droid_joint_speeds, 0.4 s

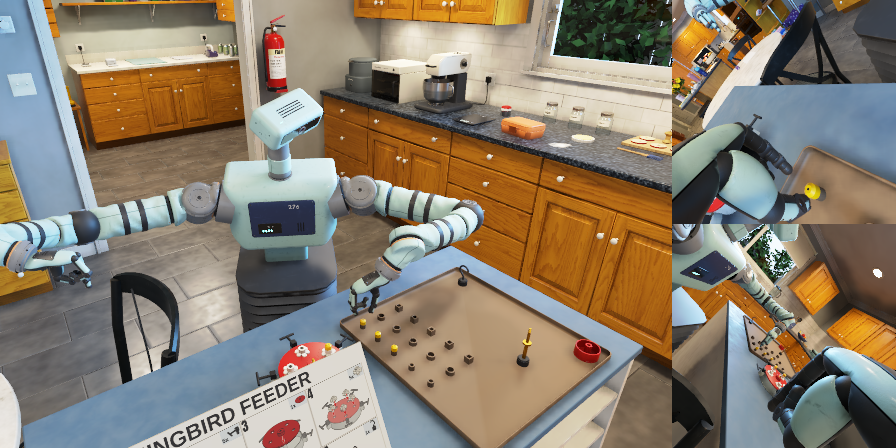R joints 57 83 -15 65 -87 135 56, 480 -411 201, 0 43 -91, -1 90 43, 0, tips 18 37 67, 15 40 105, 5 37 63. L joints 59 80 -36 121 128 -74 -9, 444 191 58, 1 -1 -100, -17 99 -1, 14, tips 13 -20 104, 13 -58 106, 6 -37 62. Torso joints 157. Base. Camera 1341 47 752, -89 8 -45, 9 100 -1

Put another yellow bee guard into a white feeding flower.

[0.00, 0.00, 0.00, 0.00, 0.00, 0.00, 0.00, 1.00, 0.000, 0.000, 0.000, 0.000, 0.000, 0.000, 0.000, 0.000, 0.000, -0.12, -0.08, -0.06, -0.02, -0.18, 0.08, -0.07, 0.83, 0.000, 0.000, 0.000, 0.000, 0.000, 0.000, 0.000, 0.000, 0.000, 0.000, 0.000, 0.000, 0.000]
